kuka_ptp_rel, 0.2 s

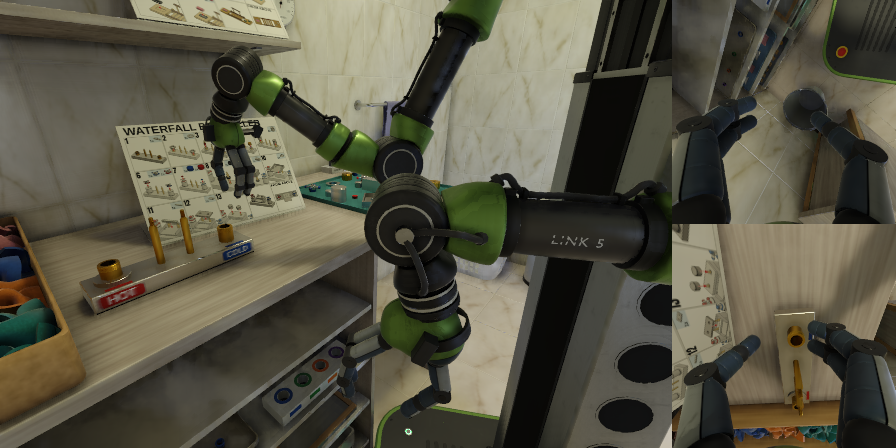R joints -20 18 109 -28 -97 -143, 566 -101 138, 0 1 -100, -88 48 0, 52, tips 0 -35 145, 12 34 147, -12 34 147. L joints 0 -44 136 0 -110 0, 210 220 -28, 38 -1 -93, -93 0 -38, 60, tips 0 39 145, 12 -38 146, -12 -38 146. Torso joints 607. Base. Camera 190 518 314, 21 -91 -36, -98 -22 -2

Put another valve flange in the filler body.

R: PTP_REL {A1 5.31, A2 -3.64, A3 4.50, A4 -0.06, A5 -0.63, A6 -0.74}
R: GRIP(52.2)
L: GRIP(60.5)
